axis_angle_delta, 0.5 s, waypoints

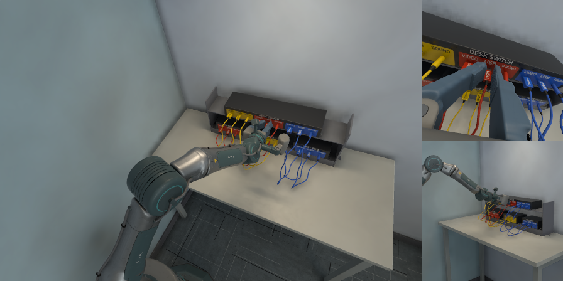R 803 -252 201, 93 -11 -34, -12 -99 1, 14. Base. Camera 125 -372 945, 54 34 -77, 38 -91 -13

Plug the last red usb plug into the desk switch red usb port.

position: 1.1 0.1 0.1; rotation: 0.00 -1.00 0.08 0.6; gripper: 0.0
